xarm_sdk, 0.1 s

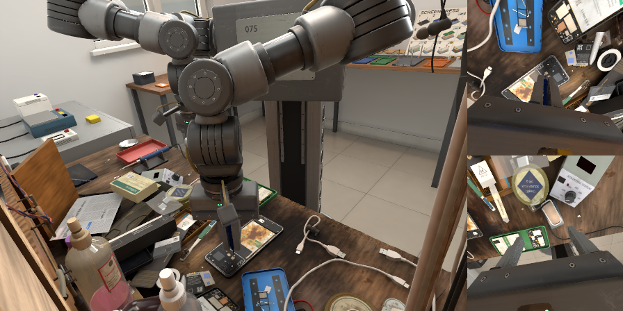R 370 -140 92, 0 0 -100, -41 -91 0, 88. L 578 26 43, 1 0 -100, 28 -96 0, 8. Base. Camera 912 215 425, -80 -39 -47, -38 92 -11
right.set_servo_cartesian([370.1, -139.9, 92.2, -179.9, 0.0, -24.0])
right.set_gripper_position(681)
left.set_servo_cartesian([578.2, 26.0, 43.0, 180.0, -0.3, 16.4])
left.set_gripper_position(64)
base.move(0.0, 0.0, 0.0)

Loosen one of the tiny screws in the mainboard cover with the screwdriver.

right.set_servo_cartesian([370.5, -139.8, 91.9, -179.9, 0.0, -24.0])
left.set_servo_cartesian([578.4, 25.9, 40.8, 180.0, -0.3, 33.9])
left.set_gripper_position(2)
